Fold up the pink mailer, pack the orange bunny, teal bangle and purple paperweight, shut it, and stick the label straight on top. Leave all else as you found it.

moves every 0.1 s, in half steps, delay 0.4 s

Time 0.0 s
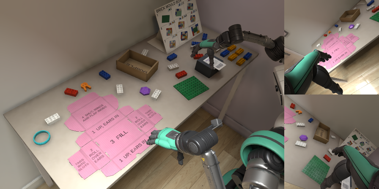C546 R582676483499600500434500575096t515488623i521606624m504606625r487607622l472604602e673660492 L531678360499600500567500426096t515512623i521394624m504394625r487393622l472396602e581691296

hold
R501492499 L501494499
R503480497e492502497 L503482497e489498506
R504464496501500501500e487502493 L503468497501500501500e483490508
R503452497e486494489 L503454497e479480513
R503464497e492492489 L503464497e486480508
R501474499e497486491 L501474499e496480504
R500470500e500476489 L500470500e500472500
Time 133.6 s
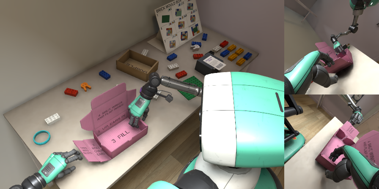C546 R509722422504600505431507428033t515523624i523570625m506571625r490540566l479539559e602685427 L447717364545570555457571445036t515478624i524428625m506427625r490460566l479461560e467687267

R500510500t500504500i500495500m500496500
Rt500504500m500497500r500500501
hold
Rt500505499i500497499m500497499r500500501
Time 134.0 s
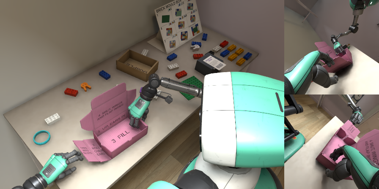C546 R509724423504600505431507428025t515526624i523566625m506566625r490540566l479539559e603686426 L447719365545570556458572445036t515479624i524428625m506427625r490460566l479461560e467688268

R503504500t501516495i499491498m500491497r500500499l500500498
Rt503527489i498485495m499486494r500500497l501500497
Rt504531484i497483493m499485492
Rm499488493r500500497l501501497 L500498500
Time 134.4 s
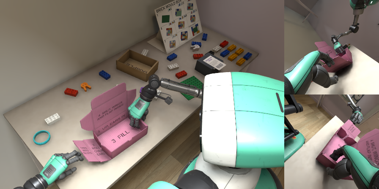C546 R509725422504600505431506428015t516531624i523561625m506562625r490540564l479539559e603686426 L447719365545569557458572445036t515479624i524428625m506427625r490460566l479461560e468688268

Rt504530485i497483493m500487494r500500497
Rl500500498
Rr500501497l500500498
Rl500500498
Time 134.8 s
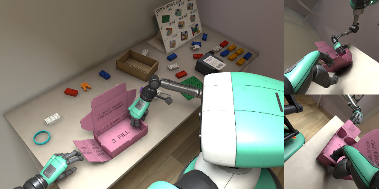C546 R509725422504600505431507428004t516538622i523557625m505556623r490540562l479539557e603686426 L447719365545569556458572445036t515479624i524428625m506427625r490460566l479461560e468688268

hold
Rt503530485m497487493r499501498l500501498
hold
hold
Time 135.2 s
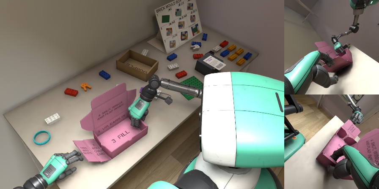C546 R509725422504600505431506428004t516538623i522557625m508556624r490541559l479540554e603686426 L447719365545569556458572445036t515479624i524428625m506427625r490460566l479461560e468688268

L518498516t500502500i500497500m500498500
Rr500501499l500501499 L536496531t500503500m500497500
L543492536t500506500i500494500m500494500
L539488532t500502500i500498500m500498500
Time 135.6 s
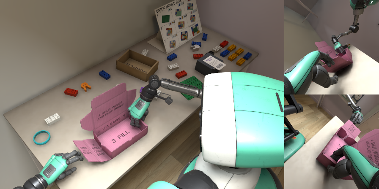C546 R509725422504600505431506428004t515538623i522557625m504556624r490542556l478541552e603686426 L447719365545569556458572445036t515479624i524428625m506427625r490460566l479461560e468688268

L534486529t500507500i500494500m500493500
L531486526t500502500i500498500m500497501
L532488527t500505500i500495500m500492500e499500504
L536488531e499500507
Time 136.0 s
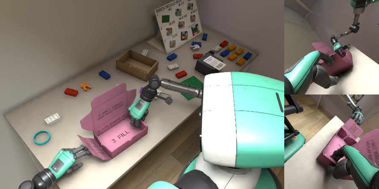C546 R509725422504600505431506428004t515538623i522557625m504555624r490543555l478542551e603686426 L455717371545569556458572445045t515483624i524423625m506423625r490460566l479461560e469690268

L541490536m500494500e501506510
L543494539500502500500t500499500i500499500m500502500e503512517
Re500494506 L543502544500510500500t500499500m500504500e500514537
L542508546499518501500t500497500i500502500m500502500
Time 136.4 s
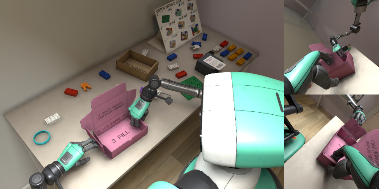C546 R509725422504600505431506428004t515538623i522557625m504555624r490543555l478542551e603686426 L461715377545569556458572445053t515487624i524420625m506418625r490460566l479461560e469690268

L525512537494518506500t500499500i500501500
L510514524489514514500t500494500i500502500m500502500r500500499l500500499
Rt503529485i499483492 L504512516481508521500t501490499i500504500m500505499r500500497l500500498
L507510513476506527500t501485498i499507499m500508499l500500497
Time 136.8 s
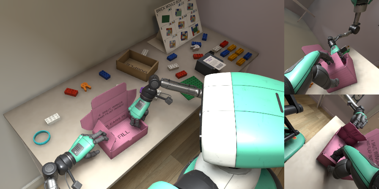C546 R509725422504600505431506428004t515538623i522557625m504555623r490543555l478542551e603685427 L471715386548570553454572448053t515487624i523421625m506418625r490460566l479461560e469693276

L510508510474504528500t500503500i499500500m500502500r500500501l500500501
L510508510473504529500i500499500m500501501
L511508509473504529500t499510501r500500502l500500502
L510508507474504528500t499504500i501500500m500501501
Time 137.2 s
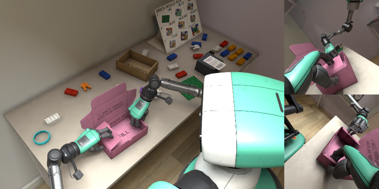C546 R509725422504600505431506428004t515537623i525557625m504555623r490543555l478542551e603685427 L473718390542581540441558444042t516478624i524422625m506421625r490460564l479461558e465690283

L508510503476504529500t499500500
L506512503474504531500t500496500i500503500m501500500
L506512503474504531500t501495500i500502500m500502500e486472534
L504512501477504528500t501492499i499503500m500504499r500500498l500499498
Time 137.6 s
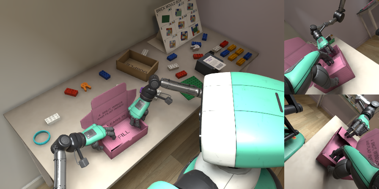C546 R509725422504600505431506428004t516537623i526556625m504555623r490543555l478542551e603685427 L474720391525594522430533437049t515486625i524422625m506422625r490460566l479461560e461684287

L501512499483504522500r500500497l501500497
L501510499487504515500l501500497
L499508499490502510500t500496500i500503500m500504500r500500497l500500498
Rt502530485i494483492 L497506497494502506500t500496500i500503500r500499498
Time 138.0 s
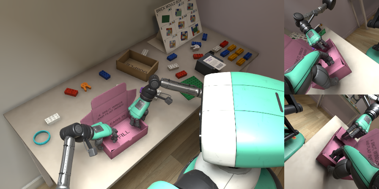C546 R509725422504600505431506428004t516537623i526556625m504555623r490543555l478542551e603685427 L475722391507600506424509436044t515482624i524424625m506422625r490460566l479461560e459680292

L496508496m500504500l500499499
L496508496500500503500t500496499i500504499m500504499
L493510496m500504499
L493510496499500501500i500504500
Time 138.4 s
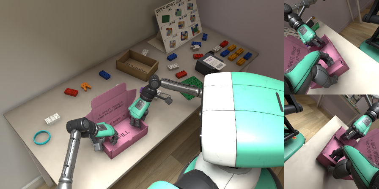C546 R509725422504600505431506428004t516537623i525556625m504555623r490543555l478542551e603685427 L474724390497600497422495438035t516476624i523427625m506426625r490460562l479461556e458678297

Lm500503500
Lt500499500
Lt500498501i500503500m500503500
Lt500498500
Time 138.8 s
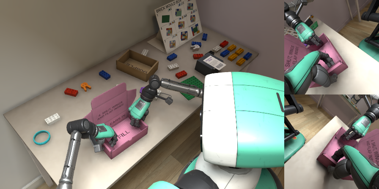C546 R510725422504600505431506428004t513538622i518557624m503555623r490543555l478542551e603685427 L473726390495600496422494438028t516472623i523429625m506429624r490459562l479460556e458678296

Lt500498500i500503499
Lt500498499i500504499m500504499
Lt500498500
hold
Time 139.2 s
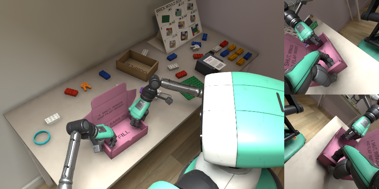C546 R510725422504600505431506428004t513538622i518557624m503555623r490543555l478542551e603685427 L473726389495600496422494438024t516470623i523431625m506431625r490459562l479460556e458678296

hold
Lt500497499i500504499m500503499
Rt503529486i502482492 L499500501501500499500t500495499i500505499m500504499
Lt500494498m500505499
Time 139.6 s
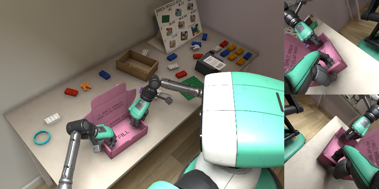C546 R510725422504600505431506428004t513538622i518557624m503555623r490543555l478542551e603685427 L473726389495600496422494438022t516469623i523432625m506433625r490459562l479460556e458678296

Lt500493498i499506499
Lt500492498i499506499m499505499
L500500500501500499500t500491498i499507499m499506498
L500500500503500497500t500490497r499500499
L500498500503500494500t501488497i499508499m500507498l500500499
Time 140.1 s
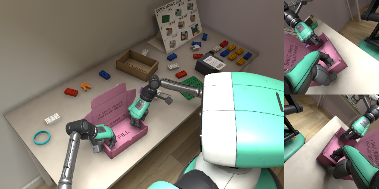C546 R509725422504600505431506428004t515537623i524556625m504555623r490543555l478542551e603685427 L473726389496600496422494438019t516468623i524433625m507434625r490459562l479460556e458678296

L499498499503500494500t501487496i499509498m500508498
L499498499506500494500t501485495i499510497m500508497r500499499
L499498499506500494500t501484495i499511497m500510497
L499498499504500493500t501483494m500510496r500499499
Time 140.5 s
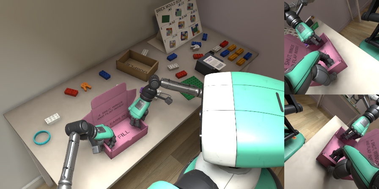C546 R509725422504600505431506428004t515537623i525556624m504555623r490543555l478542551e603685427 L473726389498600498422497438018t516467623i524434625m506435625r490459561l479460555e458678295

L497496500504502493500t501482494i498512497m499511496l500500499
L499496499506502494500t501481493i498513496m499512495r500500499
L500498500504500496500
Lt502479492i498515495m500513494r500500499l501499499
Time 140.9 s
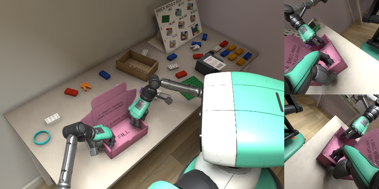C546 R509725422504600505431506428004t515537623i525556624m504555623r490543555l478542551e603685427 L473726389502600501422503438016t516466623i524434626m507435625r490459560l478460555e458679294

hold
Lt502477491i498516495m499514494r500499499
Ri495482491
Lt502476490i498515495r500499499l500500499
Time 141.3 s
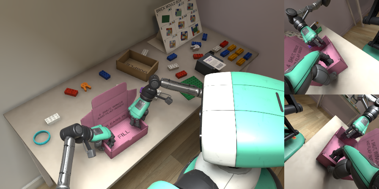C546 R509725422504600505431506428004t515537623i525556624m504555623r490543555l478542551e603685427 L473726389505600504422507438016t516466623i524435626m506436625r490459559l478460554e459680293

L501498501501500499500t503475490
Lt503474488i498514494m500512494r500500499
Lt503473487i498514494m500512494
Ri493482491 Lt504472487i498514495m499512495r500500499
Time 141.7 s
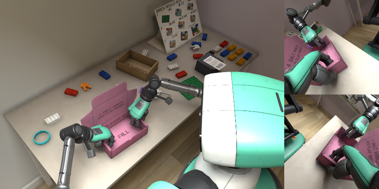C546 R509725423504600505431507428004t515537623i526556624m504554623r490543555l478542551e603685427 L472726389505600504422507438010t516464623i523439625m506439624r490458558l479459553e459680293

Lt504471486m499511495l500499499
Lt504470485i498513495r500500499
R500502497i491481490m502490495 Li497514494m499512494r500500499
L500500500500500497500r500500499
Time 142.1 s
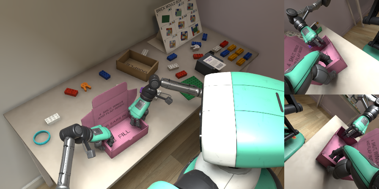C546 R509725423504600505431507428004t516536623i526555624m504554623r490543555l478542551e603685427 L473726389505600504422507438004t516462622i523443624m507443623r490457558l478459552e459680293

Rt500532484m501492496 L500500500501500496500
Rt500532484i495482491m499494498
L499498501503500497500
L500498500503500497500
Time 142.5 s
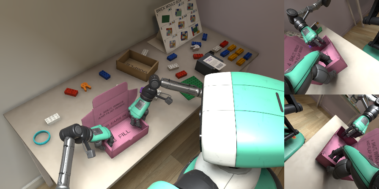C546 R509725423504600506431507428004t516535623i526555624m506553623r490543555l478542551e603685427 L473725389506600504422507438003t516461622i523442624m506443624r490457557l478458551e459680293

Rt502531484i499483492m499492496
hold
hold
L504502504493498510500t503476489i500512495m500510495r500500499
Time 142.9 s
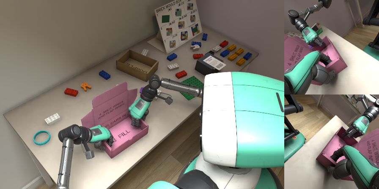C546 R510725423504600505431507428004t515536623i520555624m507554624r490543555l478542551e603685427 L472725389508600506421510439003t515461622i522442624m505443624r490457557l478458551e459680292

L506508506484498518500t502480491i500510496m500508496
L506512506484500518500t502483493i500508497m500506497
L504514504490500513500t501485494i499506498m500505498
L503522503496500507500t501486495i499505499m500503499
L501528501497500503500t500486495
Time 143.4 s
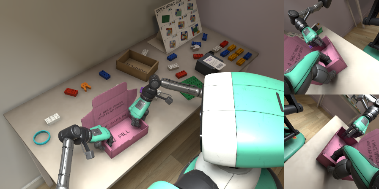C546 R510725423504600505431507428004t515537623i521556624m507554624r490543555l478542551e603685427 L472726389503600503422504438004t515461622i523442624m505443624r490457556l478458551e458679294

L501536501t501487496m500504499
L500542500
L500540497t501487496i499504498m500503499
L500538497494500500500
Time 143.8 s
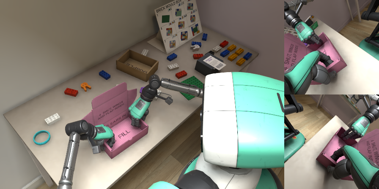C546 R510725423504600505431507428004t515537623i521556624m507555624r490543555l478542551e603685427 L473727389495600497422495438004t516463623i523443624m506444623r490457556l478458551e458679296

Rt503531485i499483492m499491495 Li499502499
hold
Rt502528487i500485493m499492496 L499530496
R497500500t501523490i501487494m499494497 L500514497
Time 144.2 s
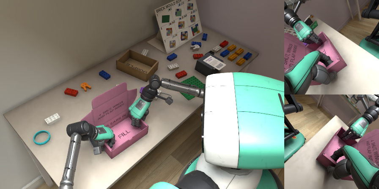C546 R510725423504600506431507428004t514537623i521556624m507555624r490543555l478542551e603685427 L473728390494600498422494438005t516465623i523445624m506445623r490457554l478458551e459679296

R497498500t501520492i501489495m499496498 L500500500i500503499
R486498503500498500500t500518494i499489496m499496499 L489498503
R473498504500496500500t500516494i499490496m500497499 L479498504500496497500
R465498504500496500500t499515494 L472498503
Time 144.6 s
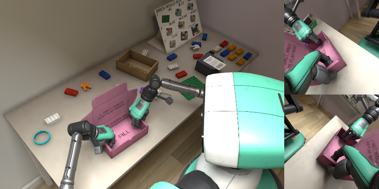C546 R510725422504600505431507428004t514537623i520556624m507555623r490543555l478542551e603685427 L473728390493600497422493438005t516465624i522445624m506446623r490457553l478458551e459679297

R462498504500496500500t499514495i499491496m500498499 L470500501499496499500e494490503
R463498505500496500500 L472500503499496499500
R465500504500496500500t499514496i499492497 L472500503
R465498504500496500500t499514495 L470500504500496500500
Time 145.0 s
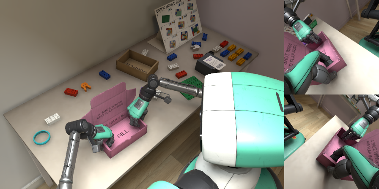C546 R508725423504600505432507427005t515536623i522556625m506555624r490543555l478542551e600685427 L471728390494600496422493438005t516464624i523444624m506444623r490457555l478458551e458679297

R465500504500496500500 L470500501
R463500505500496503500m500499500 L472500503501496499500
R465500504500496503500t500510497i499494498 L472500503501496499500t500490497i499503499
R477498503t500503499i500498499m500499500 Lt500496499i500501500m500501500
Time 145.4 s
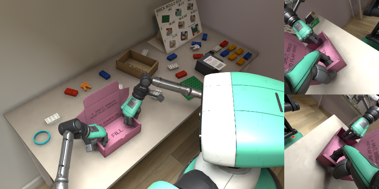C546 R500725424505600505434507426005t515535623i523556624m506555624r490543555l478542551e592685426 L464728391495600495424493436005t516464624i523444624m506444623r490456555l478458551e457677298

R490500498500498500500t500499500i500501500m500500499 L496500501t500501500i500499500m500499500
Rt500499500m500501500 Lt500501500i500498500m500498500
Rt500499500i500502500m500503500
Li500499500
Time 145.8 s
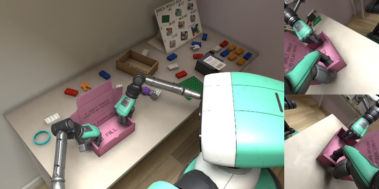C546 R493725426504600505435507424006t515536623i523556625m506556624r490543555l478542551e585684425 L458728391495600496425493434005t516464624i523444624m506444623r490456555l478458551e457677298

Rt500499500i500503500m500503500 Lt500501499i500498500m500498500
Rt499498499i500503500m500503500 Lt500502499m500497500
hold
Lm500499500
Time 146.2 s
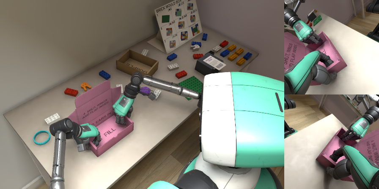C546 R492725426504600505436507424010t515533624i523558625m506556624r490543555l478542551e583684425 L457728391495600496426494433010t516467624i523442624m506443623r490457555l478458551e457676299

Rt500497500i500503500m500504500r500499502l500499501 Lt500503501i501496501m500496501r500501502l500501502
Rt500497501i500504501m500505501 Lt499503501i501495501m500495501r500501504l500501503
Rt501497501i501505501m500505501r500499505l501498505 Lt499503501i501495501m500495502r500503505l501502505
Rr500499504l501499503 Lt499502500i500497500m500496501r500502507l501501503
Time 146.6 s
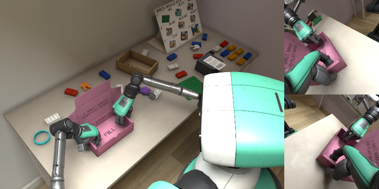C546 R492725426504600505436507424015t514531623i523561624m506560624r490543555l478542551e583684425 L457728391495600496426494433014t516469623i523440624m506440623r490457555l478458551e457677299

R500494500t501497500i501504500m500504500r500499507l501499506 L499496499t500503500i500497500m500497501r500501506l501502504
R500466500 L499470499t500503500i500496500m500497500r500501506
R499436501501502499500t500498500m500503500r500499505l500499504 L499442499496500501500r499500506l501501503
R500434500511506492500r500500502l500500502 L501430501490496510500r500500504
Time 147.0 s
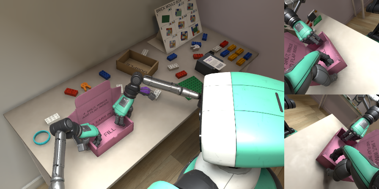C546 R492725426504600505436507424023t515527624i523565625m506565625r490541559l478540554e583684425 L457727391495600496426494433022t515472624i524435625m506435625r490459559l478460555e457676299

R501452501519512485500t500496500i500504500m500503500 L501440499484494518500t500503500i500498500m500497500r500500501l500500501
R513466516520512480500m500503500 L492454489481494521500t500504500i500497500m500496500
R522472529519510482500i500503500 L478468480481494518500t500503500r500500499
R518482524511506489500 L480484483489494511500
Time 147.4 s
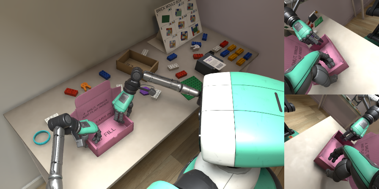C546 R492716426505600507435508424029t515525624i524568625m506569625r490540565l478539559e583682426 L457719391494600494426492433028t515475624i524431625m506432625r490460566l479461559e456674299

hold
hold
L500498500
R500502500 L500502500
